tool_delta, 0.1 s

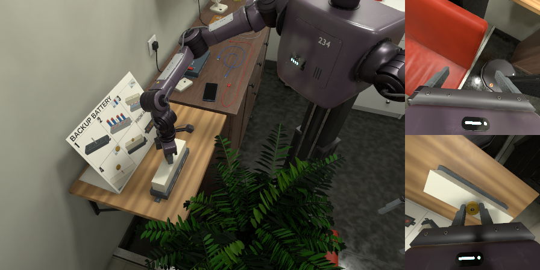R -124 916 718, 0 100 0, 31 0 -95, 30. L 562 819 379, -56 83 -4, -11 -3 99, 110. Base. Camera 1879, 1 74 68, 100 -1 0

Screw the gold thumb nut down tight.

R501500500500500534470 L500500500500500500500 B500500500
